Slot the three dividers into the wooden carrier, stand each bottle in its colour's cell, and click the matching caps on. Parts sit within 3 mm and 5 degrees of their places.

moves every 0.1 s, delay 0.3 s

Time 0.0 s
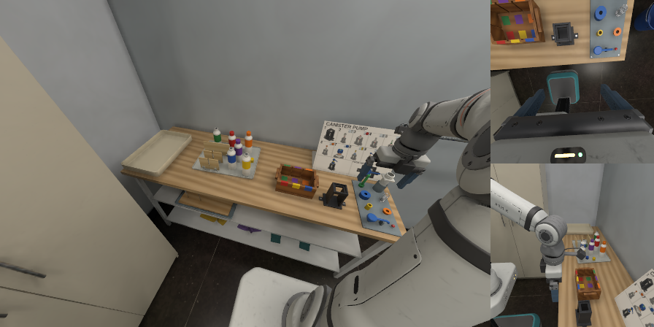C543 R614603342501600500597499474110e560514271 E515544

hold
B500500502
B501500507
B501500516
B502500528
R499500500 B502500539
B503501550
R499500501 B503501559
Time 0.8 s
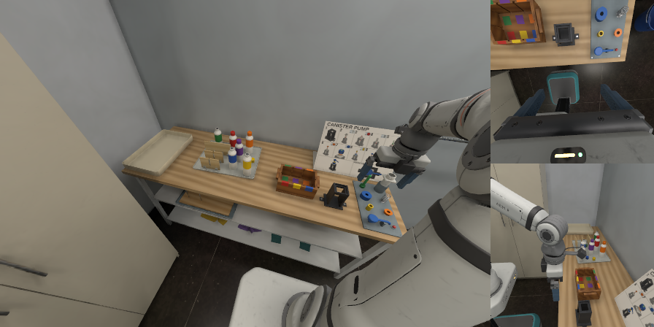C543 R614603342501600500597499474110e560514271 E515544

B504501568
B505502576
B506502586
R499500501 B506503593
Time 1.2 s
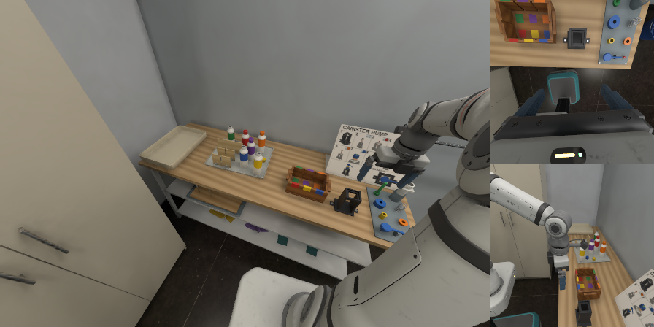C543 R613603342501600500597499474110e560514271 E515544

B506503600
B506505606
R499500500500499500500 B507506612
B507507613
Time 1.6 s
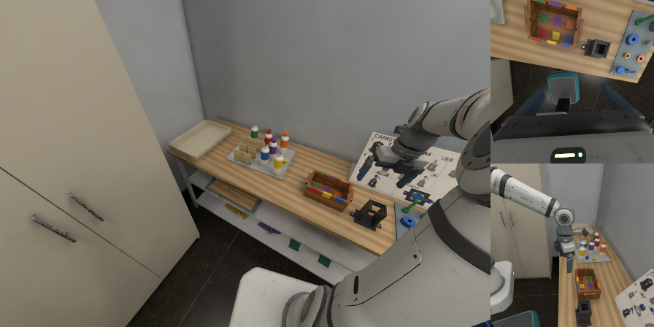C543 R613603342501600500597499474110e560514271 E515544

B507508617
B508510617
B508511615
B507511615
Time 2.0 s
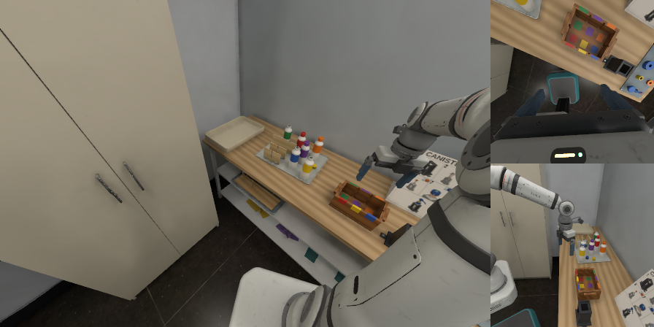C543 R613603342501600500597499475110e560514271 E515544

B509514612
B512518603
B509514593
B507513590
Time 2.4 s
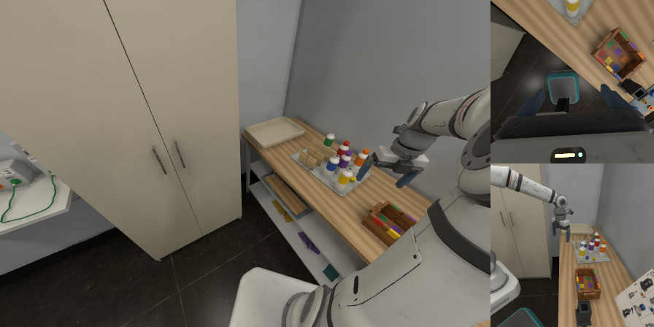C543 R613602342500600500597500475110e559514273 E515544

B509519579
B507518571
R501501500 B503515568
B503519564
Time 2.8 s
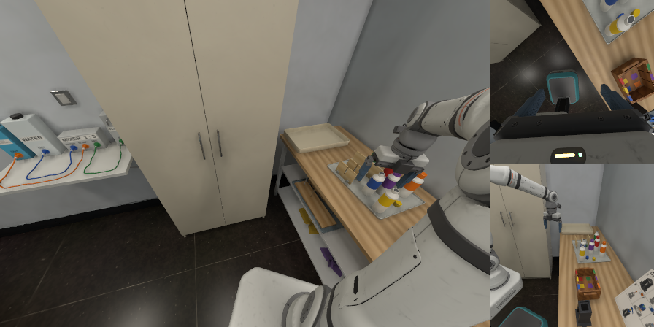C543 R613602342501600500597499475110e560514271 E515544

R498500503 B503522555
B501520552
B502521548
R500500500500501500500 B501524534
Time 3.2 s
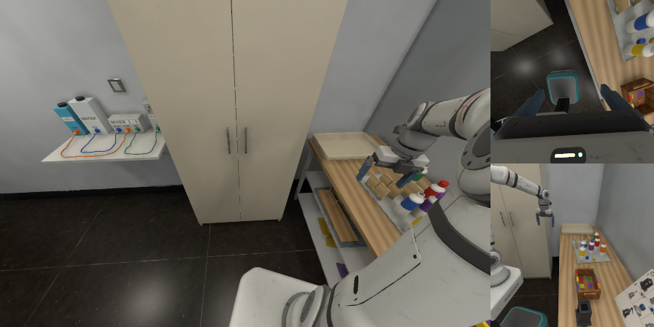C543 R613603341501600499597499475110e561514269 E515544

B499523525
B498523522
B497524514
R499501502 B497524507
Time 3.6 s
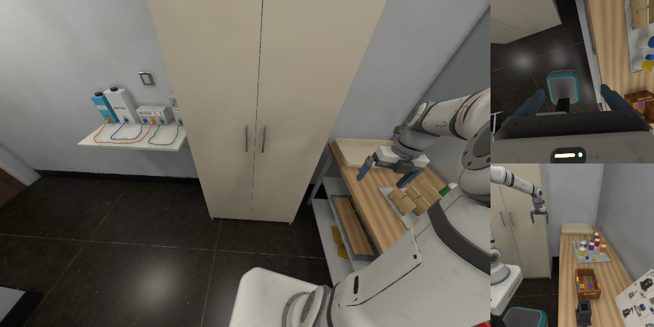C543 R613603342501600500597499474110e560514270 E515544

R501500499 B501524502
B509525496
B518524483
R501501502 B525522472
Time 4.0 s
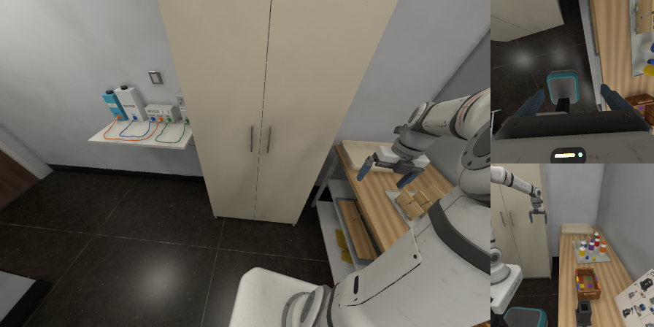C543 R613602342501600500597499474110e560514272 E515544

B531522465
B537520458
R501500501 B543519451
R502501501 B546517446
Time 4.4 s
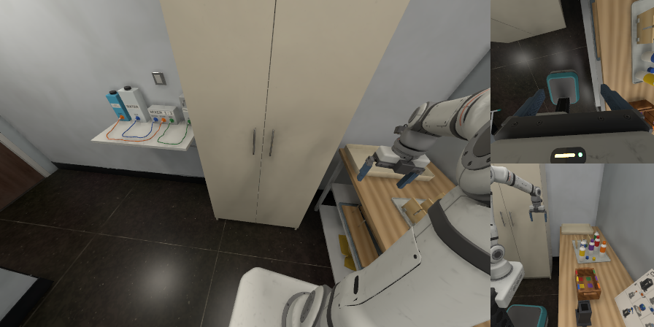C543 R613602342501600500597499474110e560514271 E515544

B548516443
B549514441
B549512441
B547511441
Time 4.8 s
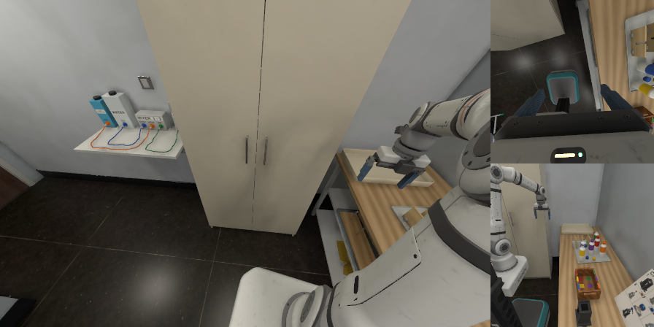C543 R614602342501600500597499474110e560514271 E515544

B543509443
R500500499 B538508445
B532507448
B526505451
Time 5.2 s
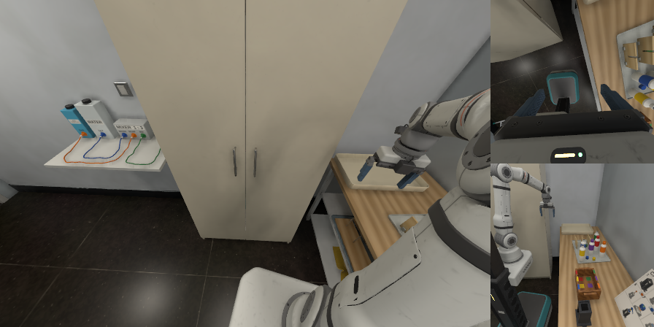C543 R614603341501600500597499474110e560514270 E515544

B518505455
B510504463
hold
R499499499
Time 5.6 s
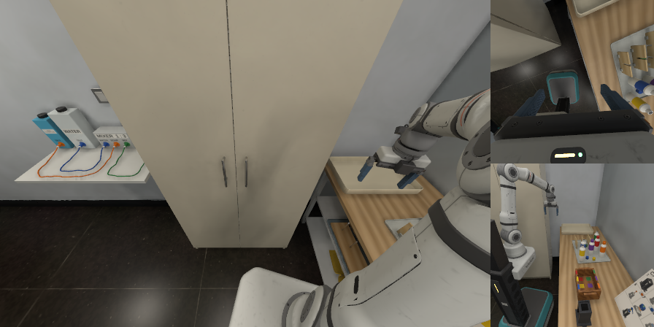C543 R614603341501600500597499474110e560514270 E515544

hold
hold
hold
hold
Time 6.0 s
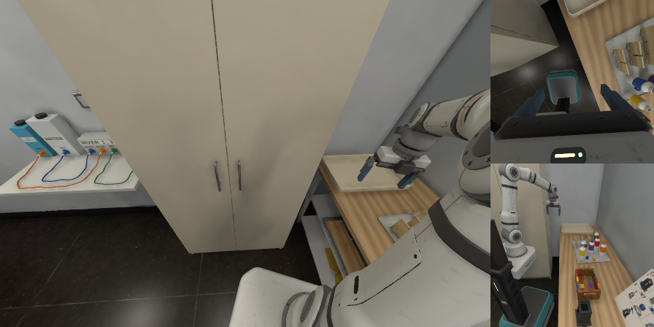C543 R614603341501600500597499474110e560514271 E515544

B500500500 E496500
E480500
E454500
E422500
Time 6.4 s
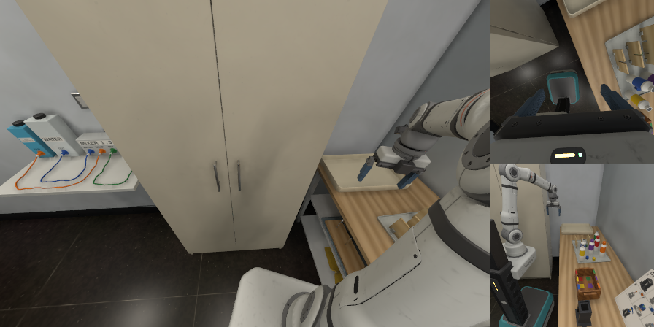C543 R614603342501600500597499474110e560514271 E515544

E390499
E364499
E345499
E334499
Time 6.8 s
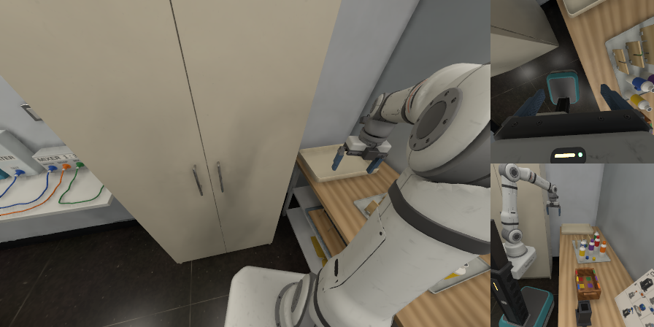C543 R582603366501600500600499500110e548514284 E501543

E333499
E342499
E359499
E385499
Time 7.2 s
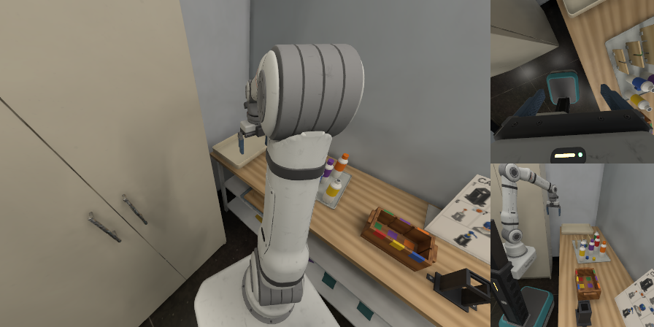C543 R482603387501600501579499561110e505514301 E463543

E416500
E450500
hold
hold
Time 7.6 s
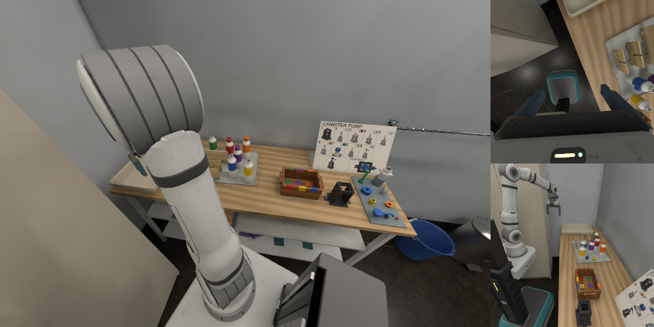C542 R406603356500600501538499592110e469514293 E433543

hold
hold
hold
hold
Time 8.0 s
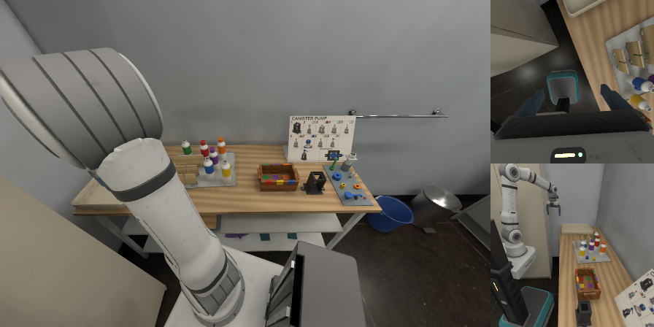C543 R396603347500600501530499595110e464514290 E428543

R503505506500500500460
R506512514500499500460
R510522527500496500460
R513529536500494500460
R516534543500492500460
R517536544500491500460
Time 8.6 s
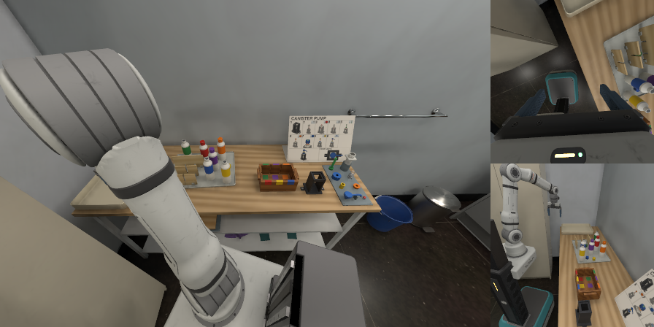C543 R398607353500600501528499596099e462515294 E428543

R517536544500490500460
R516535544500490500461
R516535544501490500500
R517536544501490501500
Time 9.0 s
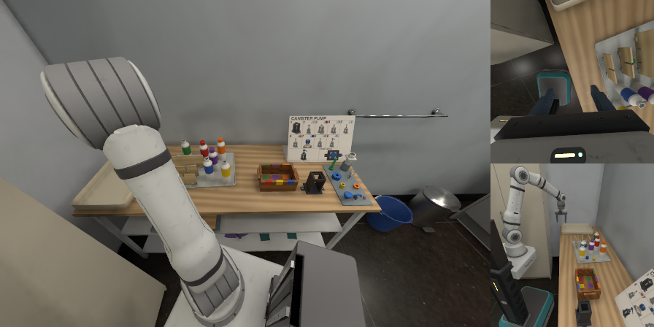C543 R404622370500600500516500599063e457519306 E428543

R517536544501490501500
R517535545500490500500
R516535544500491500500
R515533541501492500500
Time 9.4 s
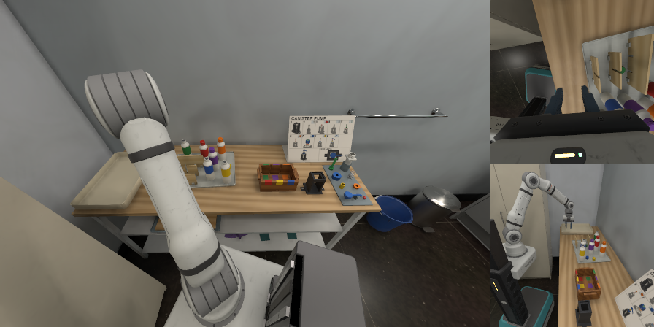C543 R411638391499600500500500600033e453527322 E428543

R512525532501495500500
R508516521
R504508510
hold
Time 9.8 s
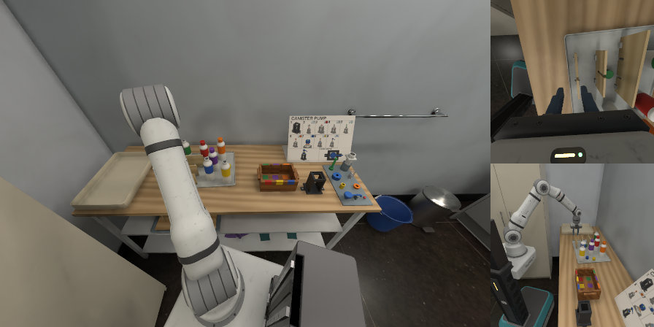C543 R416650404500600499490501600033e451537336 E428543

hold
hold
hold
R496508498
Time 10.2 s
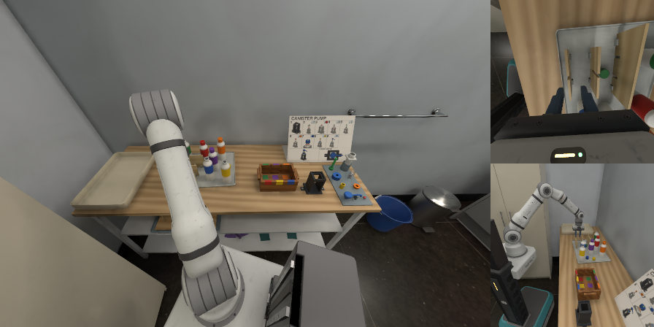C543 R418652407500600500490500600033e451539339 E428543

R492518495
R490530494
R491536495500501500500
R495532497
R498523499
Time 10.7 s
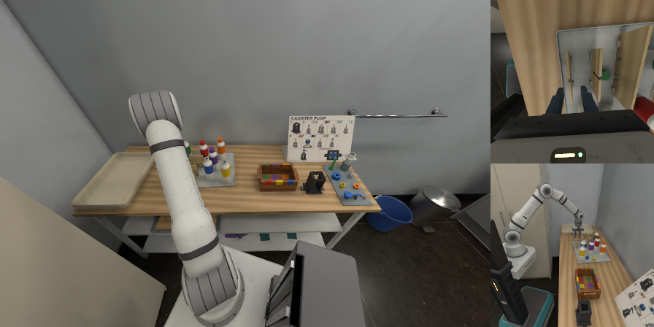C543 R415656406500600500490500600033e449542341 E428543

R500512500
hold
hold
hold
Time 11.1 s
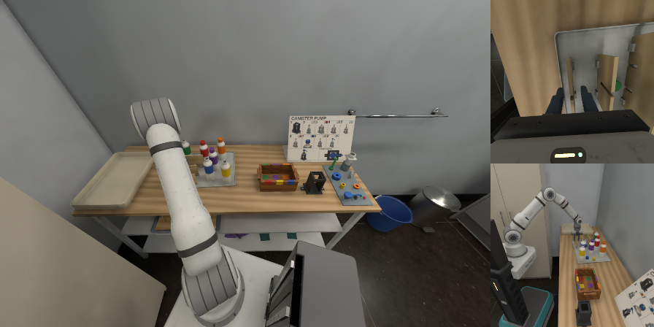C543 R414668405500600500491500600033e446547344 E428543

R500499500500500500467
hold
hold
hold
hold
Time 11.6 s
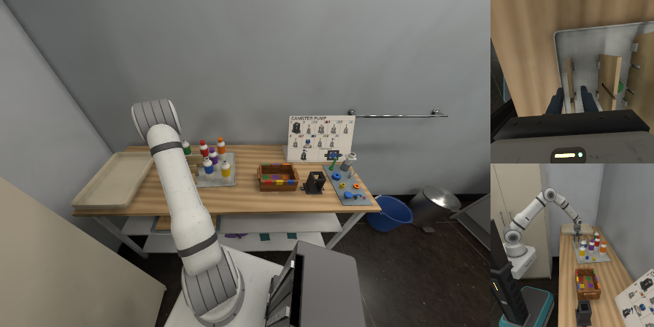C543 R414669405500600500491500600031e446546344 E428543

hold
hold
hold
R500496500
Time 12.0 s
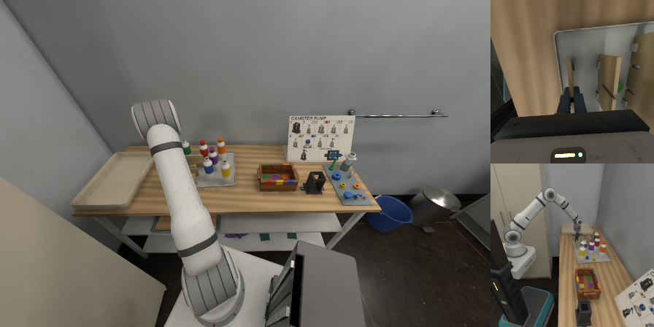C543 R414669405500600500491500600006e446546344 E428543

R500487500
R504476499
R511468497500501500500
R525469494500504500500
R541477491500508500500
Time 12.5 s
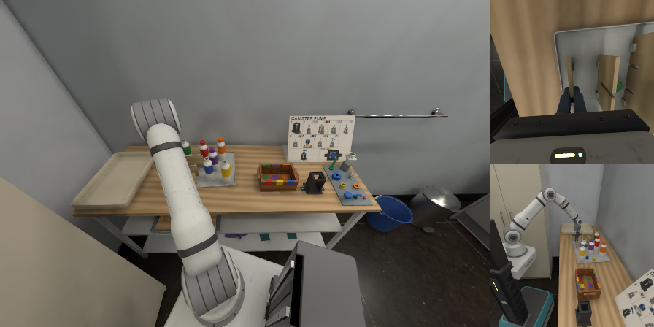C543 R414665405500600500491500600006e448544342 E428543

R552486489500513500500
R556491488500517499500
R555492488500520499500
R554492488499521499500
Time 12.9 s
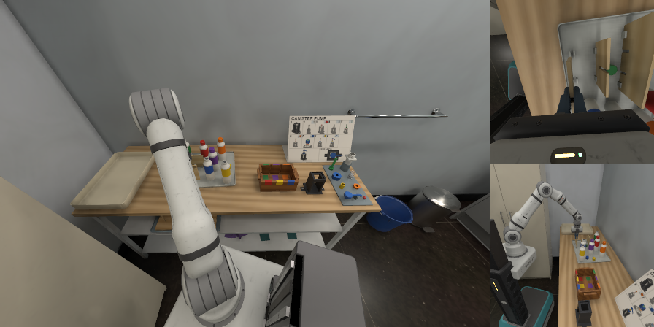C543 R426655403499600500499500600005e457535336 E428543

R554492489499521500500
R554492489500520500500
R554492489500520499500
R554492488500520499500
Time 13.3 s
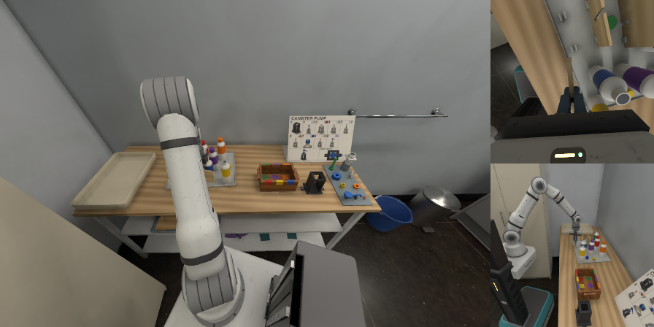C543 R448651398500600500527500596005e468529331 E428543

R554492488500521499500
R554492489500521500500
R554492489500520500500
R555493491500520499500
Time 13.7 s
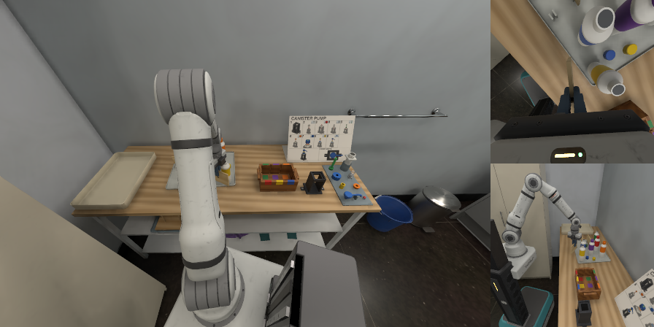C543 R471648394500600500553500585005e478524325 E428543

R555494495499520499500
R554495503499520500500
R554497511500520500500
R553499517500521499500
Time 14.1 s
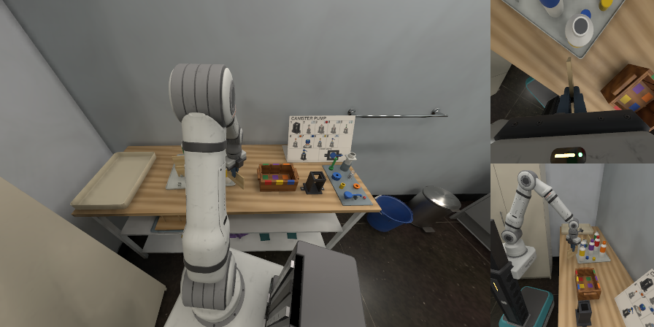C543 R493645390500600501575500566005e487523321 E428543

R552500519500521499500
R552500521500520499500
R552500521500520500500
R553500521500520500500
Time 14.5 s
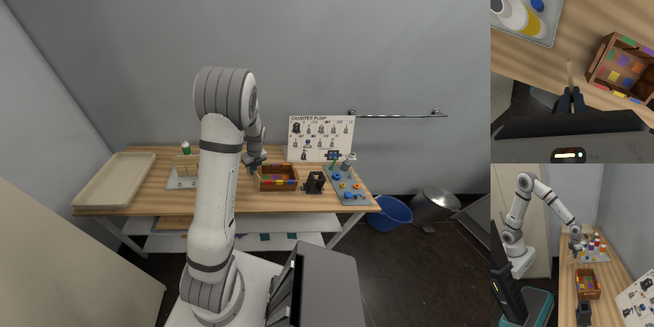C543 R515644395500600500591500541005e497526326 E428543

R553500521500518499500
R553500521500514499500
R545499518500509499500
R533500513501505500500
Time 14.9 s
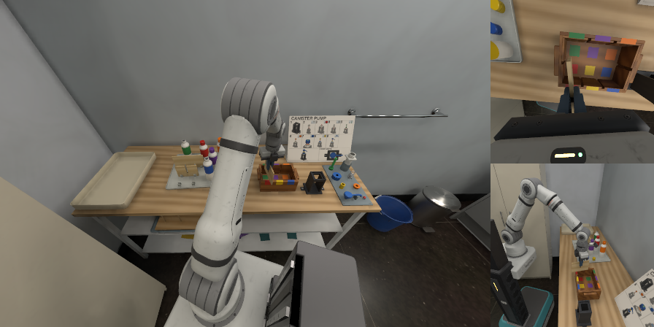C543 R536644403499600500599501514005e507534333 E428543

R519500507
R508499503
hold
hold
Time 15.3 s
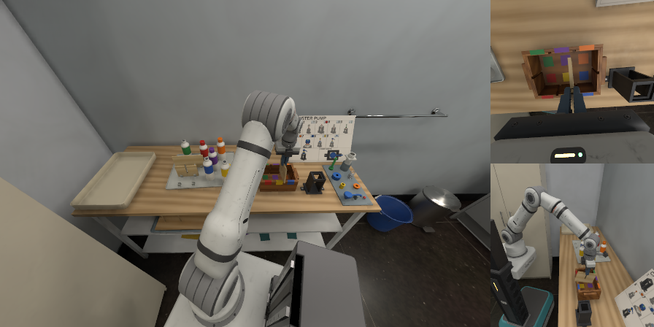C543 R553644410500600500600500502005e515540338 E428543

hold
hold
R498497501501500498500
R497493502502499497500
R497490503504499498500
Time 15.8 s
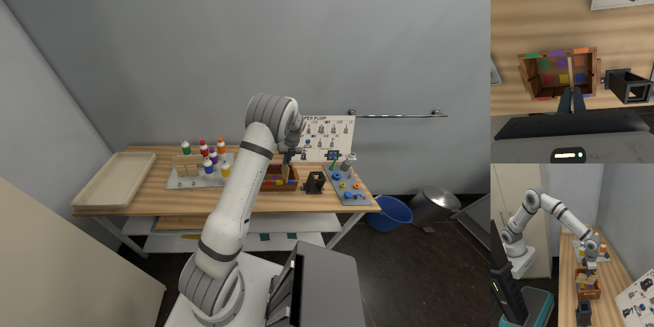C543 R554644411500600501600500502005e515541338 E428543

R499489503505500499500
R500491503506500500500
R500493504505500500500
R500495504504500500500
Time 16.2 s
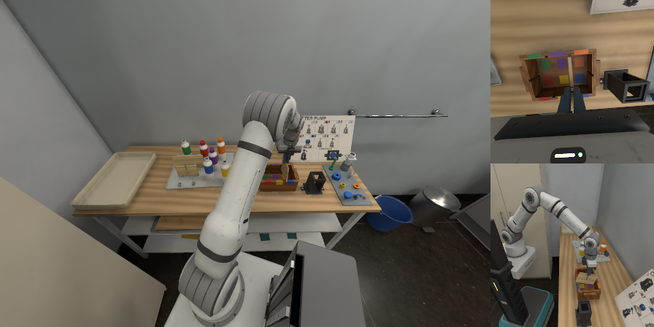C543 R553641411503600504600497503005e513538335 E428543

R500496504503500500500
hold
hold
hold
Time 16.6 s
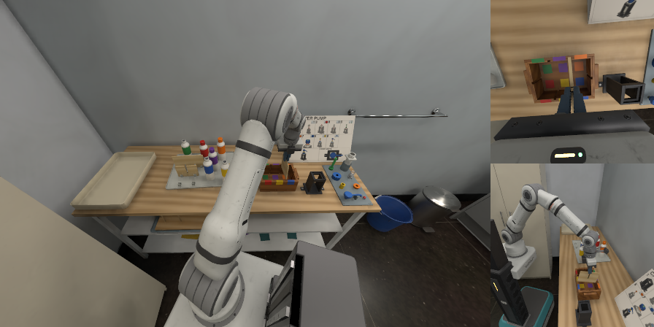C543 R553638413503599512600497503005e513536334 E428543

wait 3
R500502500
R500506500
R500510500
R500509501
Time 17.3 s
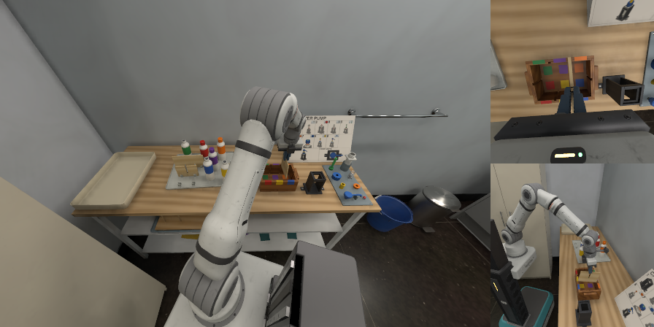C543 R553638413502599512600497503005e513536334 E428543

R500506501501501500500
R499505498505501500500
R499506495509500500500
R500504495508500500500
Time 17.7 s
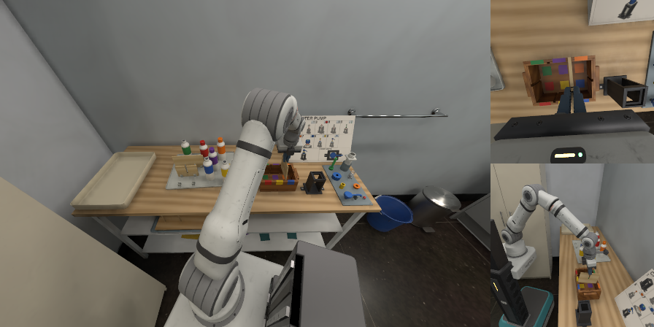C543 R553642413502599512600497503005e513537335 E428543

hold
hold
hold
hold
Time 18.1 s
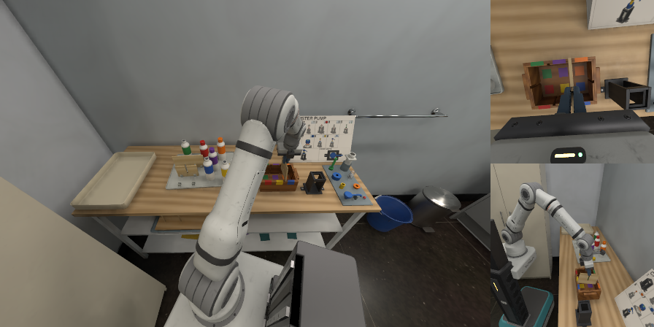C542 R553643412502598521600497502005e513535332 E428543

R500497499501499501500
R500493499502499501500
R500489500504499500500
R499489501504500500500
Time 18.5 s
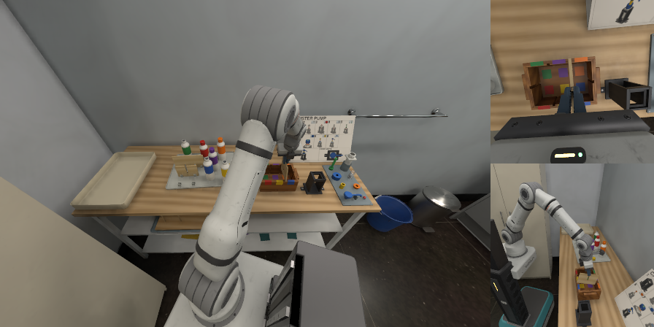C543 R553643412502598521600497502005e513535331 E428543

R499492502504500500500
R500494503504500500500
hold
hold
